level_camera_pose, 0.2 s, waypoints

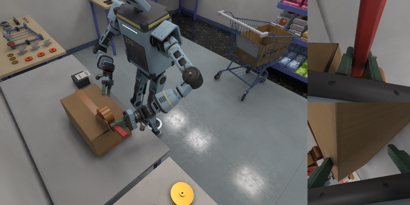R -354 947 962, -6 56 -83, 2 83 56, 110. L -222 820 586, -88 6 -46, -16 -97 19, 23. Base. Camera 1098, -1 73 68, 100 1 0
R411737491494556417502583556110 L445705397412506454484403519023 B500500500

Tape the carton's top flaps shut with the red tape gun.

R412738491494558418503582558110 L453707387412506453484403518000
